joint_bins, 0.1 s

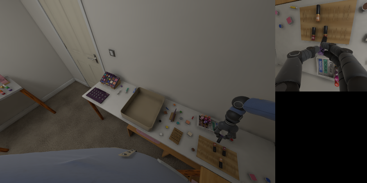R joints 88 61 -124 104 -75 -13 57, 553 -572 145, -20 -27 -94, 20 93 -31, 7, tips 0 -16 176, 15 8 175, -15 18 178. Torso joints 935. Base. Camera 129 15 967, 61 22 -76, 33 -95 -1

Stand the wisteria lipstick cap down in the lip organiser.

128 123 128 134 129 112 149 0 128 130 127 128 127 127 128 127 127 128 128 128 128
